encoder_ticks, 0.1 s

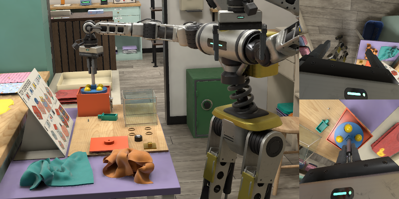R joints 79 83 -72 58 -95 96 -53, 352 -659 210, -1 0 -100, 46 -89 0, 15. L joints 169 66 -140 92 -63 115 -103, 340 420 444, 0 0 -100, 84 -54 0, 110. Torso joints 474. Base. Camera 1163 1461 697, -45 -85 -27, -88 47 -4
2950,2998,1225,2710,966,3135,1441,15,3970,2801,459,3100,1335,3352,876,110,474,0,0,2048

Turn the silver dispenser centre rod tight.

2937,3001,1239,2716,965,3132,1773,0,3971,2801,459,3100,1334,3353,876,110,474,0,0,2048
